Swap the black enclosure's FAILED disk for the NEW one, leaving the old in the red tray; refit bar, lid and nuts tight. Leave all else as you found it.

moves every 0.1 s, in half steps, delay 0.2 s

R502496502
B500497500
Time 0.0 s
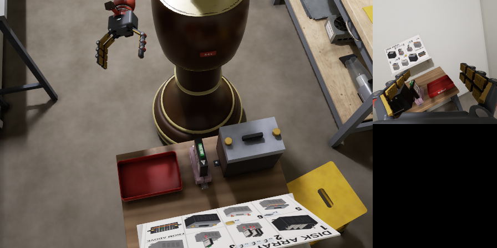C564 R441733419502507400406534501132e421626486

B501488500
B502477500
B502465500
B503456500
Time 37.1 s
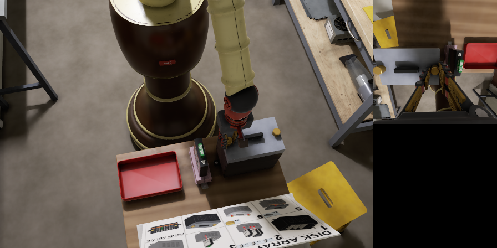C564 R529756360499600499403499475023e502603418

R498496502500512498500
R500494502500556498500
R500494504500602500500
R500494504500626500500
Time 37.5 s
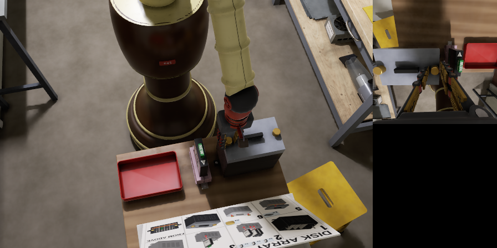C564 R529756360499600500402499481034e502603418

R500496502498630500500
R498496502498630500500
R498498502500628502500
R498498502500628502500
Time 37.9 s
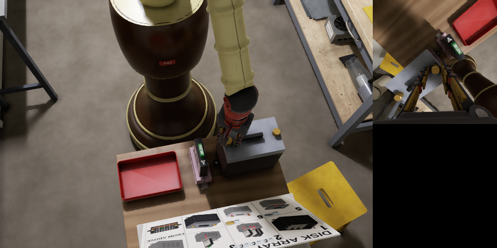C564 R530756360500600500421500562034e502603418

R498498502498630502500
R498496502498630500500
R498496502498628500500
R496496502500628500500
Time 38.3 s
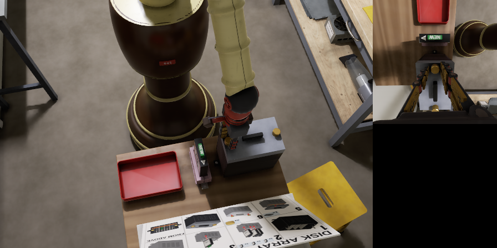C564 R530756360499600500499500600034e502603418

R498498502500630500500
R498498502500630500500
R498498502498618502484
R498498502500574502500
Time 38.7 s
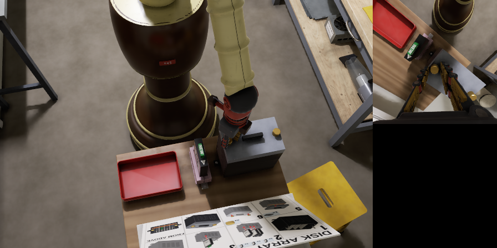C564 R529756360500600500577500564034e502604418

R498496502500530500500
hold
hold
hold
